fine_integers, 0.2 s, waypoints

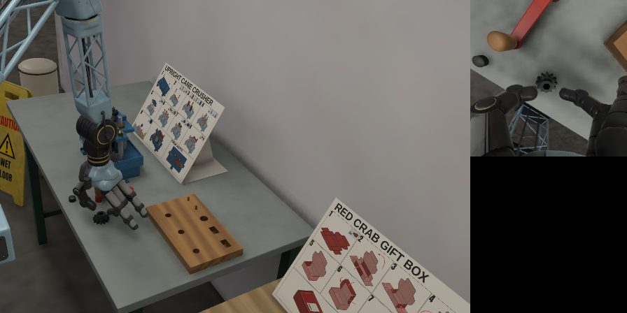R 469 266 37, 1 0 -100, 60 -80 1, 37, tips 0 -31 157, 30 124 157, 0 29 160, -30 125 157. Base. Camera 86 -879 973, 51 69 -52, 83 -54 10
46863,26577,3658,29748,9983,92,3720,0,-3146,15750,3034,12442,15678,0,2904,16002,-3034,12495,15680,0,0,0

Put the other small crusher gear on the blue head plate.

46869,26595,3640,29832,9722,90,3494,0,-2946,15750,3034,12416,15707,0,2704,16002,-3034,12485,15625,14,4,-1
